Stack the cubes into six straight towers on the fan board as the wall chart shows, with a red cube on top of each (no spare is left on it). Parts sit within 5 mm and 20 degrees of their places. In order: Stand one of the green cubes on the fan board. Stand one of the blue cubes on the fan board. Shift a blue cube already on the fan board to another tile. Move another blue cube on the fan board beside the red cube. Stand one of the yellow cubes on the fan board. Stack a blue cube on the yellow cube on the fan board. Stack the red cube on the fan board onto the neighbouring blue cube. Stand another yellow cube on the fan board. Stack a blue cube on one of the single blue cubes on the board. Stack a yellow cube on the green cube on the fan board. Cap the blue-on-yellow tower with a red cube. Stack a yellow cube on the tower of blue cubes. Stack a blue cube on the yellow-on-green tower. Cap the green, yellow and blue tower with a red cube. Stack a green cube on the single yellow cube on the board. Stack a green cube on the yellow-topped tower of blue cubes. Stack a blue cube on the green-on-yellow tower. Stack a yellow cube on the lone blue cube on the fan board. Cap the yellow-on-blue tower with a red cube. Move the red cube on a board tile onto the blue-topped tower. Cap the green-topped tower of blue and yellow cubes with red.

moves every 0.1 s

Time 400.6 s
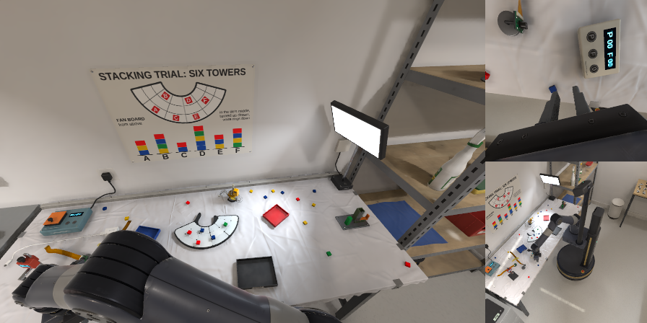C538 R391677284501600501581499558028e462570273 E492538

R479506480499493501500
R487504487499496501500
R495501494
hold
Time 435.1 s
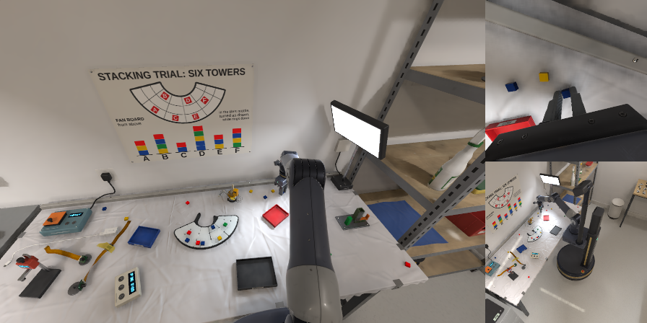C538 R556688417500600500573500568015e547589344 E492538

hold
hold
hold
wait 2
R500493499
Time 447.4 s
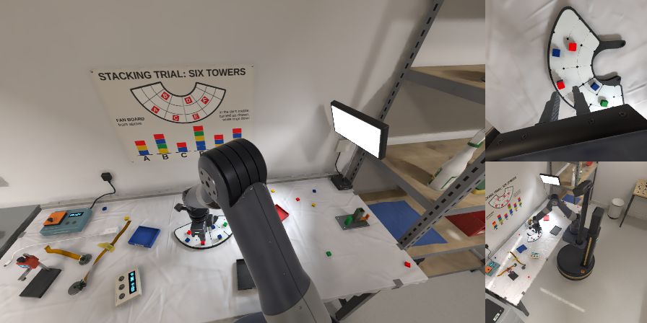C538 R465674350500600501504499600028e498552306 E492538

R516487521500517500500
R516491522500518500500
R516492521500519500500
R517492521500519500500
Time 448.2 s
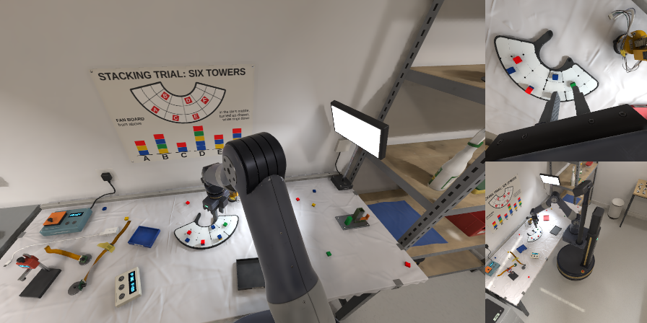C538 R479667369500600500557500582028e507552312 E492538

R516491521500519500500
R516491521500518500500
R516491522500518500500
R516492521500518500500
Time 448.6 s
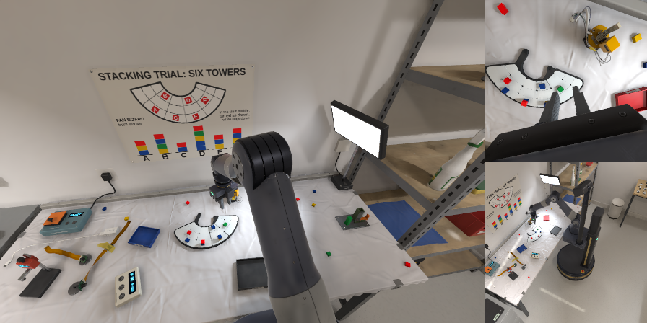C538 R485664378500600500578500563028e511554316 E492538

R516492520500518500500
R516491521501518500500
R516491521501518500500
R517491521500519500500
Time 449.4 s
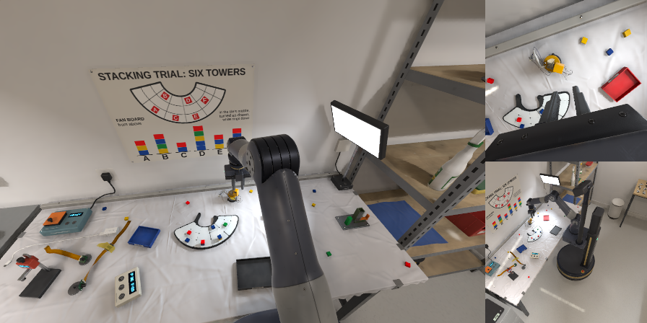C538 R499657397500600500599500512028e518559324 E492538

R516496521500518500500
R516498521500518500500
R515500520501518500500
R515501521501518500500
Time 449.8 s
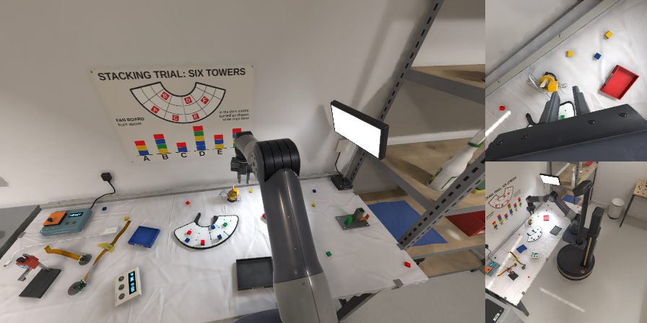C538 R505657407500600500599500484028e521565330 E492538

R516505521500519501500
R516518520500518501500
R515531519500517500500
R513538518501515500500
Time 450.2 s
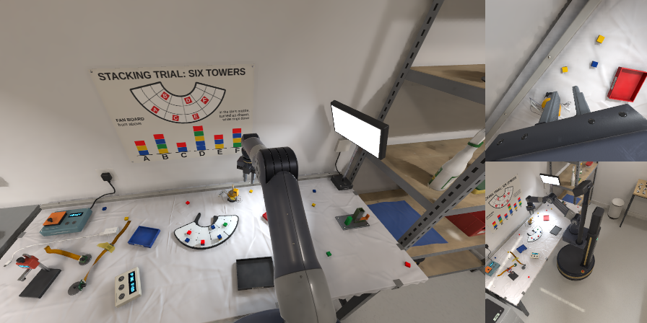C538 R512667416500600499591500458028e524575337 E492538

R511538515501513500500
R508528510501509500500
R506518506501505500500
R503508502500502500500
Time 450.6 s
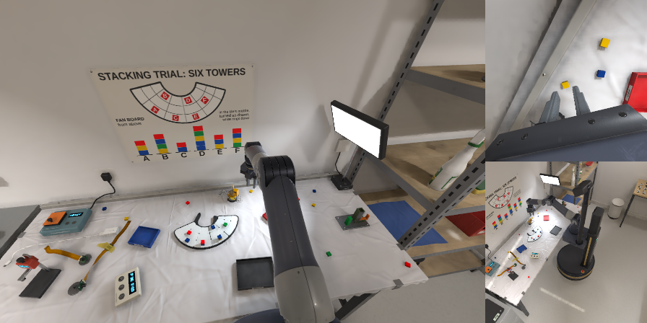C538 R515678420500600500585500448028e525586342 E492538

R501502500500501500500
hold
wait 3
R500499499
R500499498
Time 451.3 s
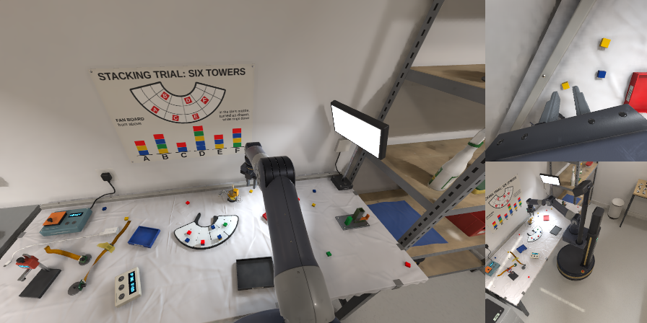C538 R515678420500600500585500447028e525587343 E492538

hold
R500499499
hold
hold
R500506499500499500500
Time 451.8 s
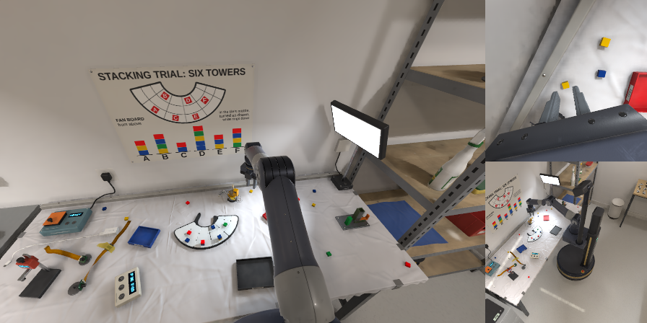C538 R515678420500600500585500447028e525586343 E492538

R500513500500498500500
R500518500500498500500
R500518500500498500500
R501515500
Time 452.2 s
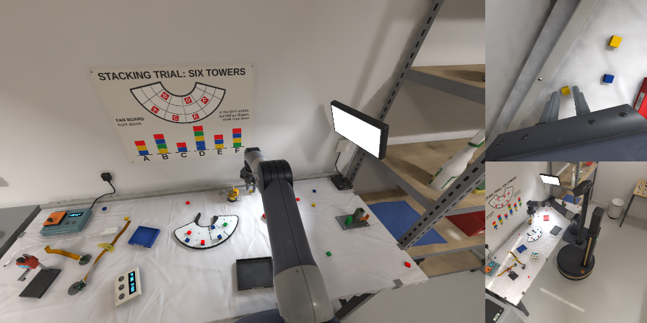C538 R514686420500600500587500450028e525591344 E492538

R501508500
R501505499
R500503499
hold
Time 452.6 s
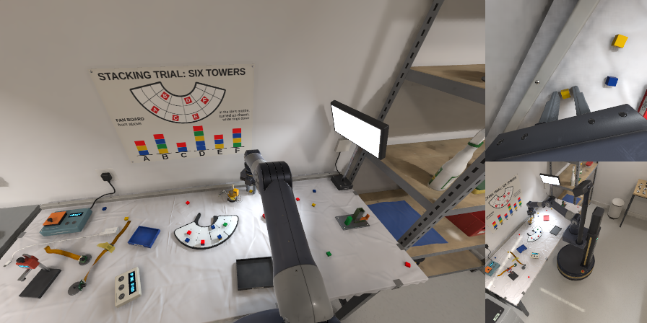C538 R514689420500600500587500450028e525593345 E492538

hold
R500499499501500500472
hold
hold
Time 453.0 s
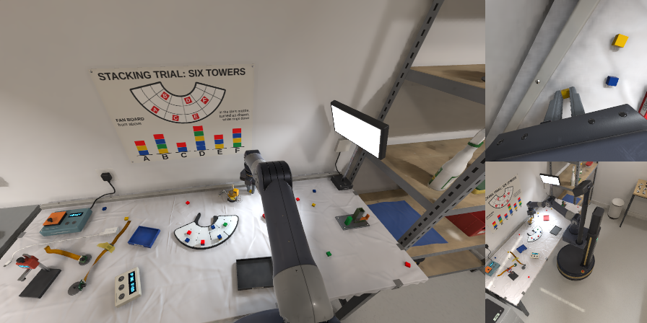C538 R514688420500600501587500450015e525592345 E492538

R501499499
hold
hold
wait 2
R500492499
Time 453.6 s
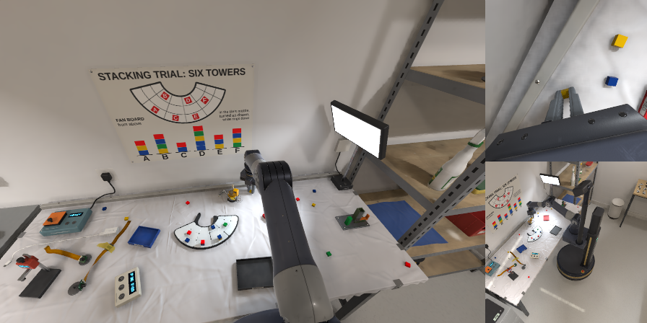C538 R514688420500600500587500450014e525592345 E492538

R500483499
R497470496
R493459493
R489451489
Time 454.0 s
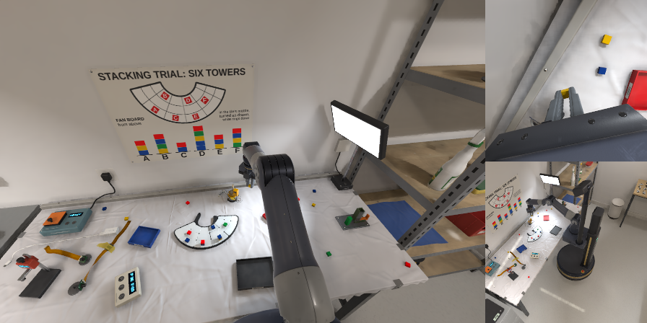C538 R512674418500600501587500450014e524584341 E492538

R487451486499499500500
R481456481
R474464476
R468479470500499500500
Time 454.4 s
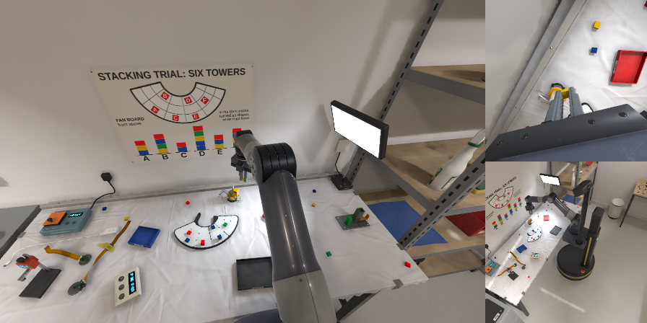C538 R503657409500600500587500451014e521570333 E492538

R463492465
R460500462499499500500
R460503463499498501500
R462510464
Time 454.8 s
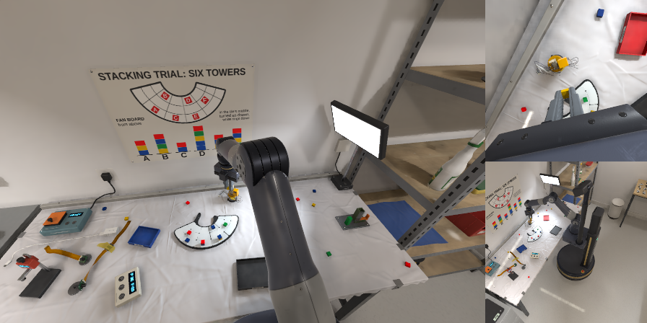C538 R485658394500600500588500453014e513561324 E492538

R463516464500499500500
R464519466500499500500
R464520466
R465520465500499501500
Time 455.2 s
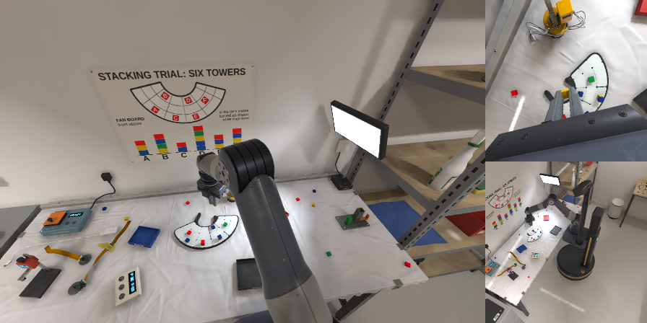C538 R469666379500600500589500454014e504560319 E492538

R464520465
R466519467500499500500
R469517470500499500500
R477512478500499501500
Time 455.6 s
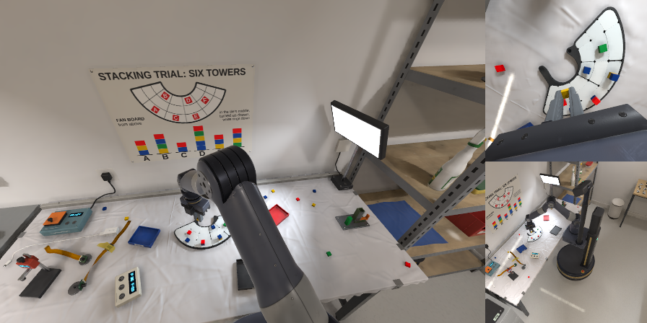C538 R455675365501600500590500456014e495561315 E492538

R487507486
R495503494
R499500498
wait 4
R502499500
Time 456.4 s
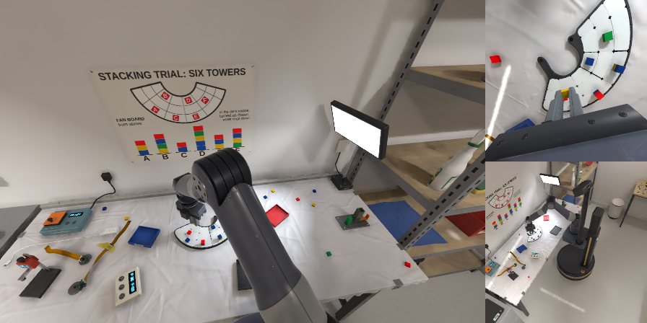C538 R452676363500600500590500456014e492562314 E492538

hold
hold
hold
R501506499
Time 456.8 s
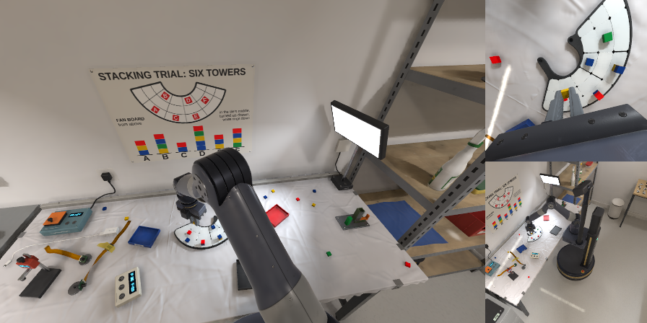C538 R452676364500600500590500456014e493562314 E492538

R501513499500499500500
R501517499
R501517499
R502514499
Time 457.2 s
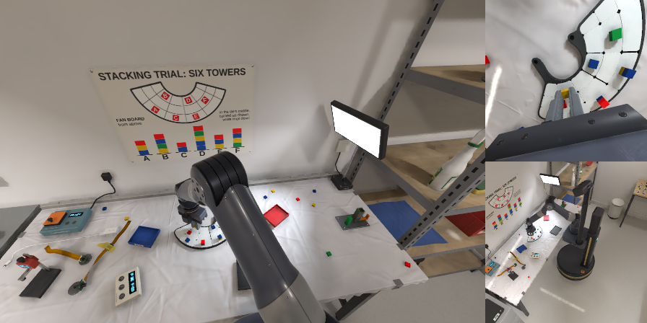C538 R453684363500600500590500457014e491566316 E492538

R501509499
R501505499
R501503499
hold
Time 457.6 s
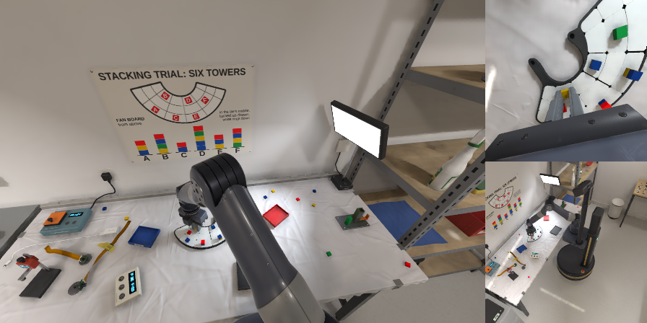C538 R453686363500600500590500457014e490567317 E492538

R501499500500500500514
R501499500
hold
hold
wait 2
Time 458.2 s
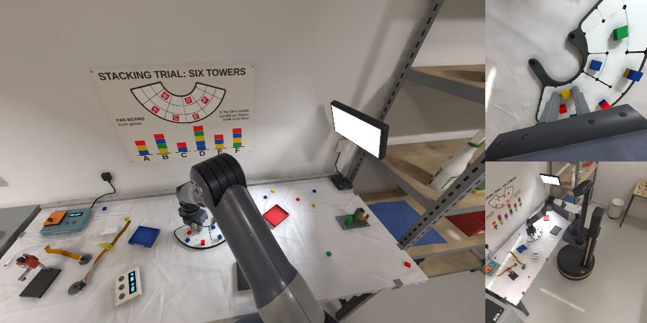C538 R453686363500600500590500457028e490568317 E492538

R501492499
R503484500
R513477506500496500500
R525476514500490500500
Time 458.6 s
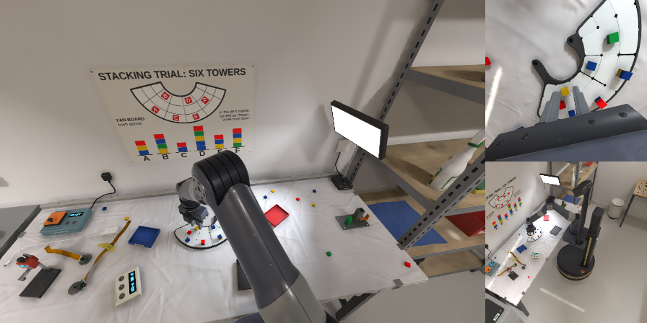C538 R455681364500600500591500459028e493564316 E492538

R537480522500486500500
R545488525500483500500
R548492527500482500500
R549493528501482500500
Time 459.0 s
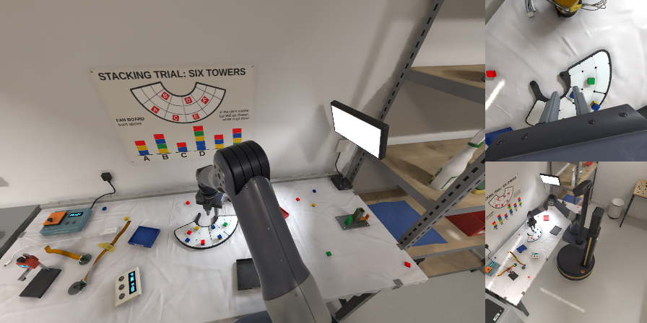C538 R473675375500600500598500482028e503560319 E492538

R549493528501482500500
R549492528500481499500
R549492528500481499500
R549493527501482500500
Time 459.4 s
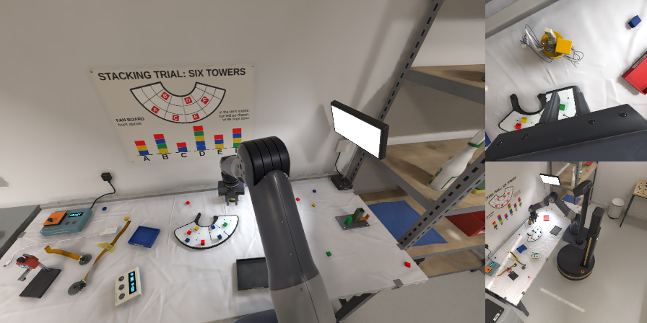C538 R494672387500600499599500510028e515561324 E492538

R549495527501482500500
R549498527500482499500
R547504527500482499500
R547508527501482500500
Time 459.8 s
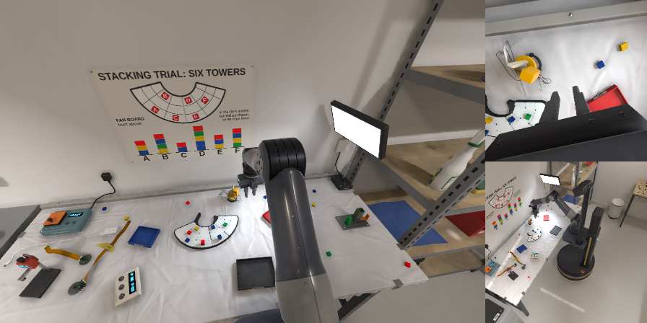C538 R515671399500600499593500537028e525565331 E492538

R544513524501483500500
R540516522501485499500
R528512515501489499500
R517507508500494500500
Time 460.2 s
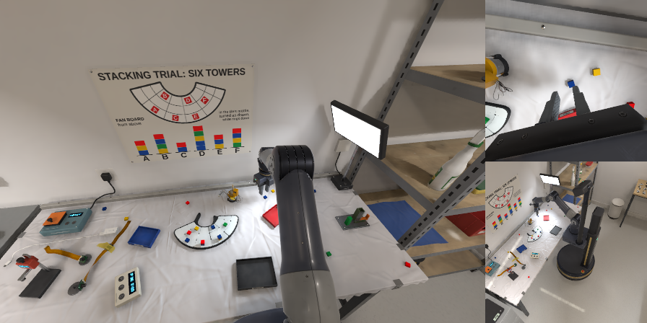C538 R531677409500600500583500556028e533574337 E492538

R508503504500497500500
hold
hold
hold
hold
